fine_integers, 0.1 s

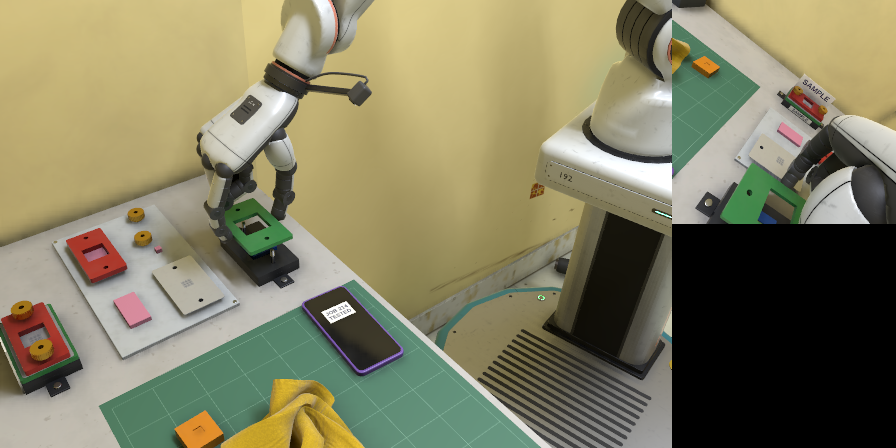R 589 -343 873, 1 -1 -100, 98 -22 1, 43, tips 21 23 176, 21 110 178, 9 64 89, -14 61 79, -31 59 72. Camera 1086 258 1449, -60 -53 -60, -66 75 0
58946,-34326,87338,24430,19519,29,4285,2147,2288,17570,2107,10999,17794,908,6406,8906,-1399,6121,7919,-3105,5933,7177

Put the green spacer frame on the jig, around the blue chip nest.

58304,-34172,86235,24568,19624,12,2774,2176,2949,17508,2154,10402,17747,904,6414,8908,-1417,6158,7890,-3050,5932,7179
